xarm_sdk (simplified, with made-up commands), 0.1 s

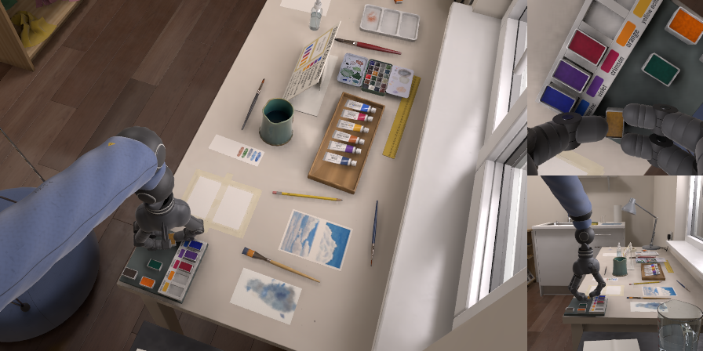R 667 -167 770, 0 1 -100, -98 -20 -1, 12, tips 0 -18 158, 15 16 160, -15 17 160. Base. Camera 864 -618 1823, 0 52 -85, 100 6 4
arm.set_servo_cartesian([667.3, -167.5, 769.7, -179.7, 0.4, -78.5])
arm.set_gripper_position(67)
arm.move_thumb(0.0, -18.1, 158.4)
arm.move_index(15.2, 16.3, 160.1)
arm.move_middle(-15.2, 16.6, 159.6)
base.move(0.0, 0.0, 0.0)

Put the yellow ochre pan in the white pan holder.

arm.set_gripper_position(50)
arm.move_thumb(0.0, -17.1, 158.2)
arm.move_index(15.2, 14.9, 159.8)
arm.move_middle(-15.2, 14.6, 159.7)
base.move(0.0, 0.1, 0.0)
